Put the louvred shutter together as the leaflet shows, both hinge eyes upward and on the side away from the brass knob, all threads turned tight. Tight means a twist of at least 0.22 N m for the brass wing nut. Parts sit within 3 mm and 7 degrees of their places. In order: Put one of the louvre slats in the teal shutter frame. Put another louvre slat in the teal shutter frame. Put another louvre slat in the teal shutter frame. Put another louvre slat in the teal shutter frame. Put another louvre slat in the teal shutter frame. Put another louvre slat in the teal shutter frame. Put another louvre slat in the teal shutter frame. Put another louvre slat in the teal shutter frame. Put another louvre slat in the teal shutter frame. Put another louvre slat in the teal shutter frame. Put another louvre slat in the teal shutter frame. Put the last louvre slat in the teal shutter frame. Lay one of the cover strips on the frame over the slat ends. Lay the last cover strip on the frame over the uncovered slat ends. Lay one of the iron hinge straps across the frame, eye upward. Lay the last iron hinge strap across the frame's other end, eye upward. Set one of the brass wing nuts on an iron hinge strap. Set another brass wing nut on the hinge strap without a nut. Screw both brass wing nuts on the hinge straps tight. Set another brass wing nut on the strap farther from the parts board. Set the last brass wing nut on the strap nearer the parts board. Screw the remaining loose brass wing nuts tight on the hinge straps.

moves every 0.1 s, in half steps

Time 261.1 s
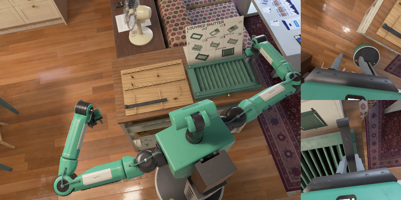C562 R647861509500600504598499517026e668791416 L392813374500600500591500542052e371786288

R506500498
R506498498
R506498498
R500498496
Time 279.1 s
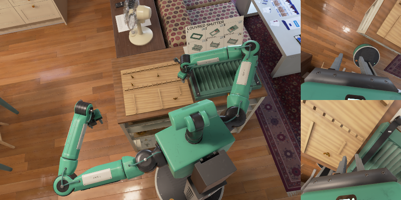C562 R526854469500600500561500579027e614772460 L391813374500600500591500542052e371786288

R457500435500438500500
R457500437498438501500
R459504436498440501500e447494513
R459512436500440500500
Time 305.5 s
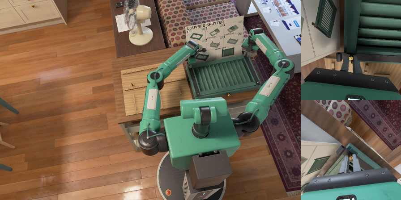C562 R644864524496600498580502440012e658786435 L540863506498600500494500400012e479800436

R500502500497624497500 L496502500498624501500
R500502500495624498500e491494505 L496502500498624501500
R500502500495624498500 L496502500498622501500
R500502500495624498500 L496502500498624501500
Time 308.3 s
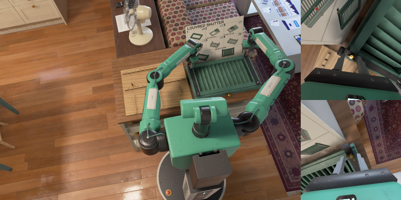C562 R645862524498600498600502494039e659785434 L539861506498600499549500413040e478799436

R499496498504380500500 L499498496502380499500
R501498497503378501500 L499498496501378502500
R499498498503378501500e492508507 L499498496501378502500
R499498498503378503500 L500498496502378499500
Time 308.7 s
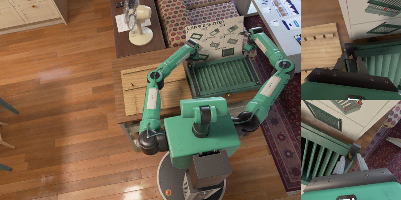C562 R645862524500600498559502581039e659786434 L540861506499600498600501495040e479799436

R499496496505378502500 L497498497502378499500
R499498496504378500500 L497498497503378501500
R499496498504378500500e494504507 L499496496503378501500
R497498499503378501500 L499498498502378499500
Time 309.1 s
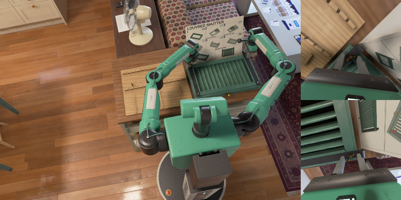C562 R645862524500600500474500596039e660787433 L540861506500600500567500575040e477800436

R497496497504378500500 L497498499502378499500
R499498496504378500500 L497498497500378500500
R499496498504378500500 L499496496500378500500
R497496499503378501500e494504507 L499498496502378499500e509512501
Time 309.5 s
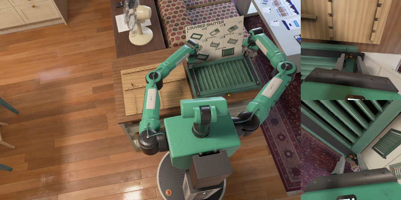C562 R645862524499600501408499539039e661788432 L540861506500600500483500598040e477800436

R497498497503386501495 L497500497503386501495
R497506499503430501500 L497508497500428500500
R499514498502472499466 L499514496500472500461
L499512496
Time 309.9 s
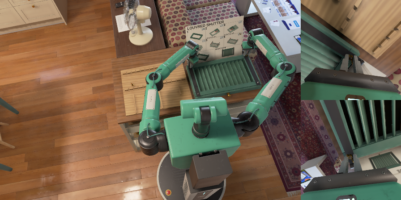C562 R644864525498600502400498496016e661789433 L540863506500600501443499582015e477802436

R500504496
R499504496 L497504499
R499504496498510501500 L497504499500510500500
R499504496497550499500 L497504499500550500500
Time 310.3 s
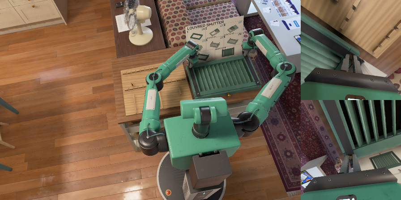C562 R645864524498600502400498503012e661789433 L540863506500600501448499585012e477802436

R499504496496596500500 L497504499498596501500
R499504496496620500500 L497504499498618501500
R499504496496624500500e488496509 L497504497498624501500
R499504496496622500500 L499504496499624498500
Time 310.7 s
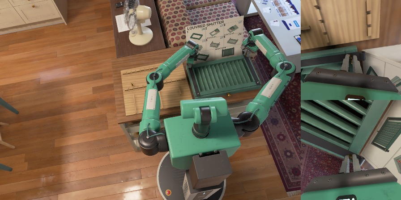C562 R645864524500600501435499576012e660789433 L540863506500600500529500596012e478801436

R499504496496624500500 L499504496497624499500
R497504497496626500500 L499504496498626501500
R497504497496624500500 L499504496498624501500
R497504497496624500500e486496509 L498504494498624501500
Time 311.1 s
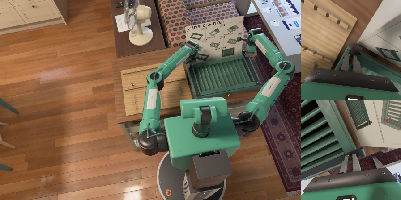C562 R645864524499600499520501598012e660788434 L540863506500600500593500537012e478801436

R497504497497624499500 L496502495498624501500
R497504499497624497500 L496502495498624501500
R497504499495624498500 L496502495496624501500
R497504499497624499500 L496502495496624501500
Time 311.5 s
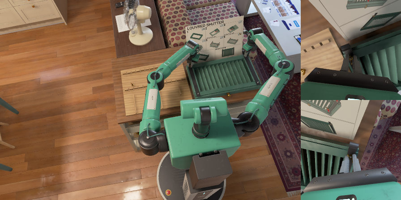C562 R645864524499600497583503556012e659787435 L540863506499600500592500461012e479800436

R498504501497624499500 L496502495496624501500
R498504501497624497500e488494509 L494502496498624501500
R498504501497626497500 L494502496498626501500
R498502501497624497500 L494502496498624501500
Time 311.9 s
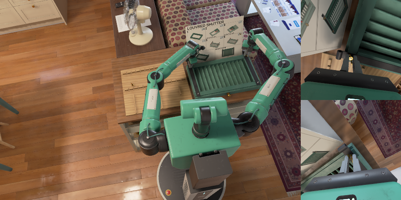C562 R645864524497600498591502459012e658785435 L540863506499600500516500401012e479800436

R498502501497624497500 L494502496496624501500
R498502501497624497500 L493502498497624503500
R500502500497624497500 L493502498499624503500
R500502500497624499500 L493502498498624501500
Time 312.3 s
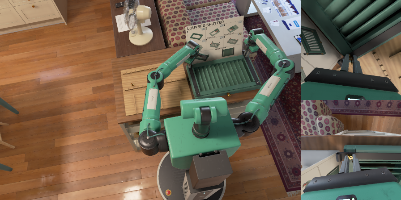C562 R644864524496600499525500403012e659785434 L540863506498600501433499426012e479799436

R500502500497624497500e492494507 L493502498498624501500
R500502500495624498500 L493502498498624501500
R500502500495626498500 L496502500499624503500
R501502497496624500500 L496502500499624503500
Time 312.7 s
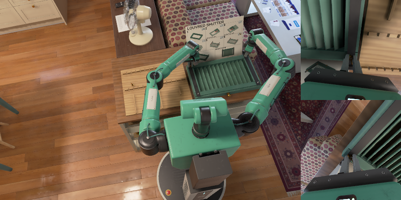C562 R644864524496600501450499414012e659783434 L540863506499600501400499495012e478799436

R501502497496616500500e490492508 L496502500500616500500
R499502498497574499500 L496502500500574500500
R499502498497530499500 L496502500500530500500
hold
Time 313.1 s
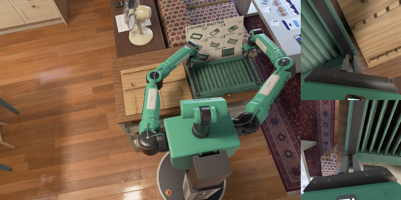C562 R645864524497600501412498453012e658781434 L540863506500600501412499548012e477799436

hold
R499494496500502500527 L496492500501502502527
R499486496500494500500 L496486500501492502500
R499484496502452499500 L497484499502450499500
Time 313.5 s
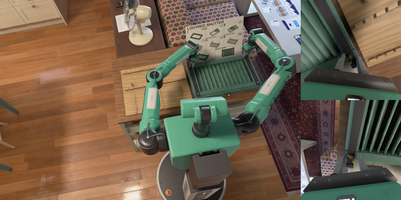C562 R645863525497600501415498448039e659780434 L540862506499600501409499542039e477798436

R498490494503406501500 L498492494502406499500
R498496494503384501500 L496496495502384499500
R499498498504378500500 L499498496502378499500
R497498499504378500500 L499498498502380499500
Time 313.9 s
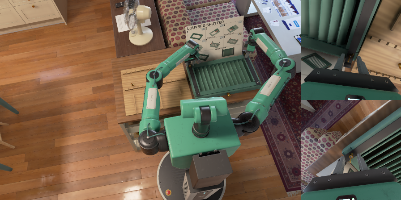C562 R645862524496600500482499402039e659782434 L539861506498600501408499461039e477798436

R499498496504378500500e490506508 L499498496500380500500
R499496496504378500500 L499498496500378500500
R499494496504378500500 L499498496502376499500
R499496496504380500500 L499498496503380501500
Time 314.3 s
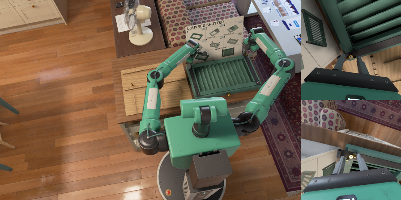C562 R645862524497600498566501425039e659783434 L540861506498600500474499404039e478798436

R499498498504378500500 L497498497503380501500
R499498496503378503500 L497498497502378499500
R499498496503378501500 L497498497502378499500e507514497
R499496496504378500500 L498498494502378499500
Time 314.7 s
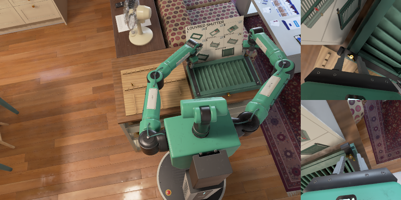C562 R645862524498600497600502505039e659786434 L539861506498600499558500419039e478799436

R497498499505378502500e491502505 L498500494503378501500
R499498498505378502500 L499498496503378501500
R499496498504378500500 L501496497502378499500
R499496496504378500500 L499496498502378499500
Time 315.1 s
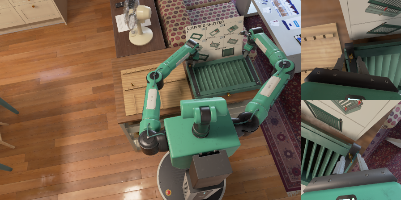C562 R645862524499600498558502581039e659786434 L540861506500600499600500495039e478800436

R499496496504378500500 L499498496502378499500
R499498498504380500500 L499498496502378499500
R499498498503380501500e492502507 L499498496500378500500
R499498498503378501500 L497498497500378500500
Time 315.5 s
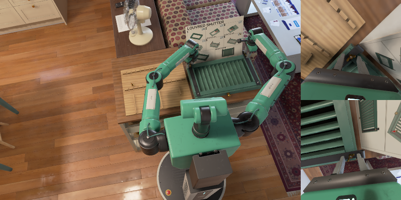C562 R645862524500600500473500596039e660787433 L540861506500600499566500575039e477800436

R497496499504378500500 L497498497503380501500
R499498496504378500500 L499498496503378501500
R497496497503378501500 L499498498502378499500
R499496496503378501500 L499498498502378499500
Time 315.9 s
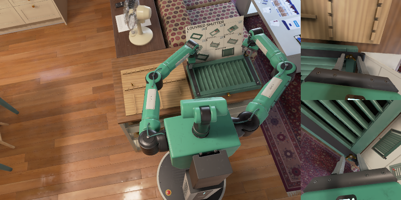C562 R645862524499600501408499539039e661788433 L540861506500600501483499599039e477801436

R497498499504386500495 L497500497500386500495
R499506498503428501500 L497508497500428500500
R499514496500472500461 L497514497500472500466
R497510497 L499512496
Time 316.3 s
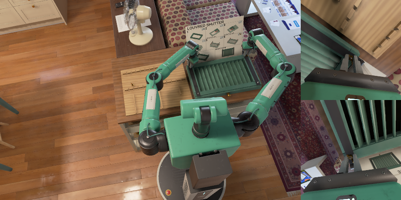C562 R645864524498600501400498496015e661790433 L540863506500600501443499582015e477802436

R499504498
hold
R499504498500510500500e494498507 L497504497500510500500
R499504498500552500500e490494508 L497504497500552500500
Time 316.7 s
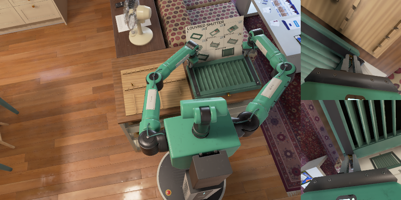C562 R645864524498600501400498503012e661790433 L540863506500600501448499585012e477802436

R499504498497596499500 L497504497498596501500
R499504498495618498500 L499504496498618501500
R499504498495624498500 L499504496498624501500
R499504498497624499500 L499504496498626501500
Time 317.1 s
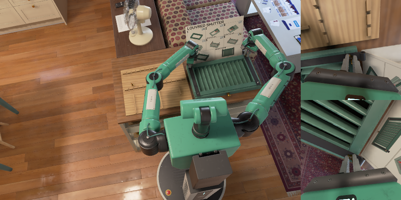C562 R645864524500600500435500576012e660788433 L540863506500600501529499596012e477801436

R499504498497624499500 L498504494498624501500
R499502498496626500500 L498504494496624501500
R497502499496624500500e486496509 L498504494496624501500
R497502499497624497500 L498504494496626501500
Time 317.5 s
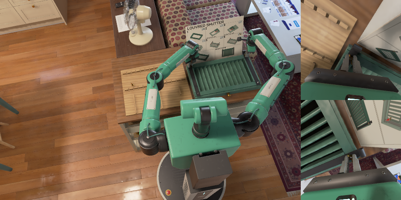C562 R645864524499600498519502598012e659788434 L540863506500600500593500538012e478801436

R497502499497624497500 L497504493498624501500
R497502499497624499500 L497504493498624501500
R497502499497624499500 L495504493496624501500
R497502499497624497500e488496509 L495502493496626501500
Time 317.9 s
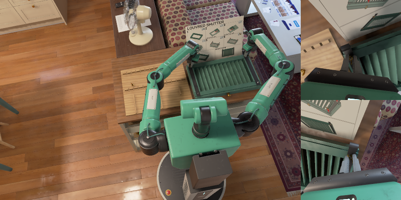C562 R645864524498600497589503546012e659787434 L540863506499600500587500451012e479800436

R497502499497624497500 L495502493496626501500
R497502499497624497500 L493502494496624501500
R497502499497624497500 L493502494497624503500
R498502501497624497500 L493502494497624503500
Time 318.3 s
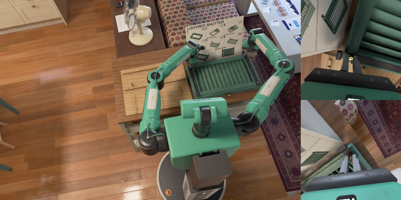C562 R645864524497600498591502459012e659786434 L540863506499600500515500401012e479800436

R498502501497624499500 L494502496496624501500
R498502501497624499500e491494510 L492502496496624501500
R498502501495624498500 L492502496498624501500
R498502501495624498500 L492502496498624501500
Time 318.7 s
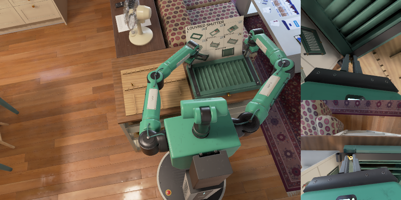C562 R645864524496600499526500403012e658784435 L540863506499600501433500426012e478799436

R498502501497626497500 L493502498499624503500
R499502498497626499500 L495502498499624503500
R499502498497624499500 L495502498499624503500
R499502498495624498500 L495502498498624501500
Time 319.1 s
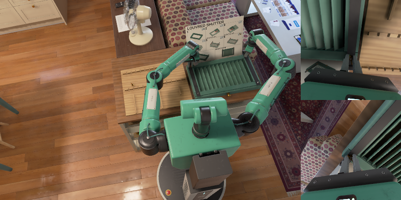C562 R645864524497600502440499420012e659783434 L540863506499600501400499506012e478799436

R499502498496616500500e486490514 L495502498498616501500
R497502499497574499500 L495502498498574501500
R497502499497528499500 L495502498501530502500
hold
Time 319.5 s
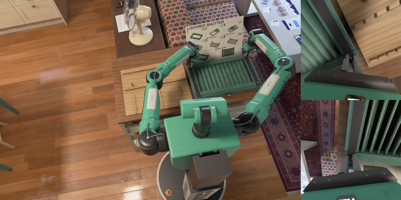C562 R645864524498600501412498452012e658780435 L540863506500600501412499548012e477799436

R499502498500502500500
R499500498500502500527 L497500499500500500527
R499492498 L497492499
R499486498501494502500 L497484497500492500500
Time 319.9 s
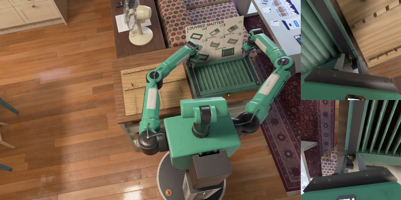C562 R645864524498600501412498453034e658780435 L540863506499600501412499548040e477799436

R499484496503452501500 L497484497500452500500
R498490494504406500500 L498492494500406500500
R496496495504384500500 L499496496502384499500
R497498497504378500500 L497498497503378501500
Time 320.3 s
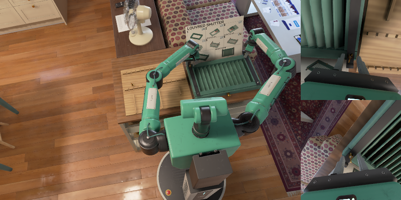C562 R645863524496600500461499408039e659781434 L539861506499600501402499483039e477798436

R497496499504378500500 L497498497503378501500
R499496496504378500500 L499498496502378499500
R499496496504378500500 L499498496502378499500
R499498496504378500500e490508508 L499498496502378499500
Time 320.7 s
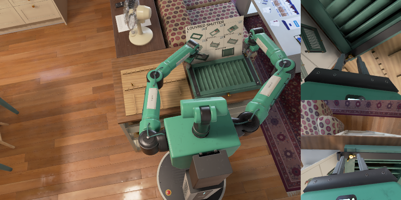C562 R645862524496600499548501412039e659784434 L539861506498600500453499412039e478798436

R499498496503378501500 L499498496502378499500
R499496498504380500500 L499498496502380499500
R499496498504380500500 L499498496502380499500
R499500496504386500495 L499500496502386499495
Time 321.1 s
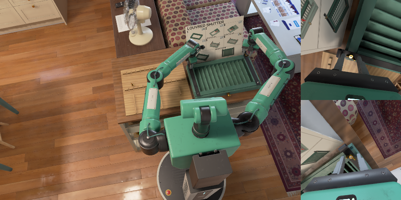C562 R645863524498600498598502481037e659785434 L539861506498600499538500408039e478798436

R499506496503428501500 L499508496500428500500
R499514496500474500466 L499514496500474500465
R499510498500496500500 L499512496
hold
